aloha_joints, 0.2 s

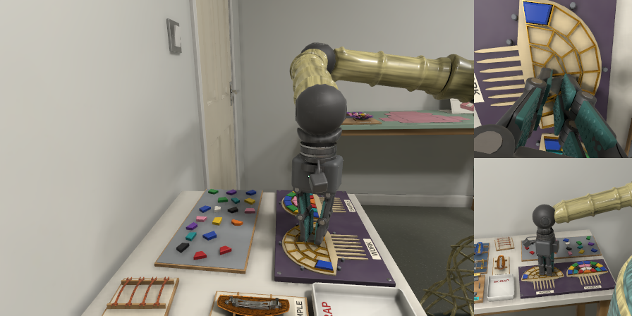R joints 100 6 79 97 99 79 21, 627 233 39, 1 0 -100, 93 -37 1, 14. Torso joints 523. Camera 689 742 338, 16 -94 -29, -99 -15 -4
[1.753, 0.101, 1.374, 1.693, 1.725, 1.375, 0.363, 0.13, 0.523]

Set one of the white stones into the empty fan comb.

[1.751, 0.099, 1.373, 1.690, 1.727, 1.377, 0.361, 0.22, 0.523]
